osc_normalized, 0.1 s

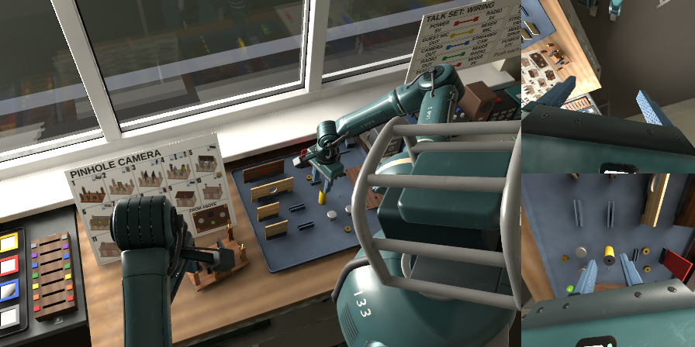R 265 -494 109, 1 0 -100, 78 -63 1, 42. L 390 146 567, 0 0 -100, 0 100 0, 110. Base. Camera 171 393 1226, 19 -60 -77, -96 -28 -2

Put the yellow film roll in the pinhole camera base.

[-0.008, -0.008, -0.008, 0.000, 0.000, 0.000, 0.23, 0.000, 0.000, 0.000, 0.000, 0.000, 0.000, -1.00, 0.000, 0.000, 0.000]
